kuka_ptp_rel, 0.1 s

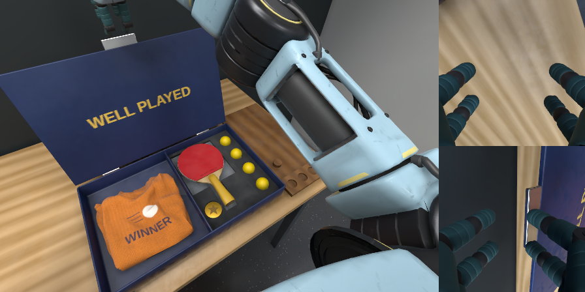R joints 109 5 -75 33 -108 86 27, 703 -114 1223, 53 0 -85, -85 -1 -53, 29, tips 19 -23 131, 19 22 131, -19 22 131, -19 -22 131. L joints 84 75 -80 123 91 -94 18, 396 288 991, 0 0 -100, -87 50 0, 69, tips 19 43 131, 19 -42 131, -19 -43 131, -19 43 131. Torso joints 706. Base. Head -32 49. Camera 121 -39 1403, 56 -35 -75, -52 -85 0

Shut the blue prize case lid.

R: PTP_REL {A1 -0.65, A2 1.25, A3 -0.13, A4 2.47, A5 -0.11, A6 0.01, A7 1.17}
R: GRIP(31.6)
L: GRIP(69.4)
